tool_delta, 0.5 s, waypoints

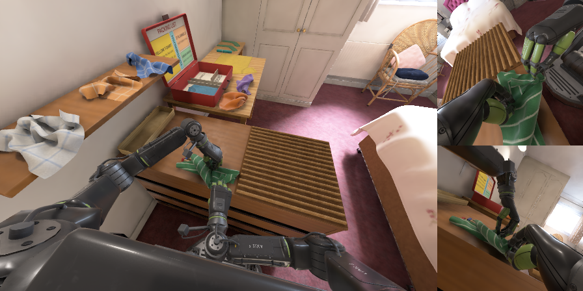R -16 581 250, -8 76 64, 20 -62 76, 0, tips 15 47 121, 21 58 126, 4 54 124, -13 51 122, -27 53 109. L -37 582 357, -17 98 -5, -97 -16 17, 0, tips 16 -46 121, 21 -59 125, 4 -58 124, -12 -55 122, -27 -58 109. Base. Head 12 50. Camera 1310, 0 77 64, 100 0 0

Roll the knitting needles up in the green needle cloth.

R500500500t503517492i499483493m501497498r500500500l500500500 L500500500t501489495i499511496m500502499r500500500l500501500 B500500500 E499500
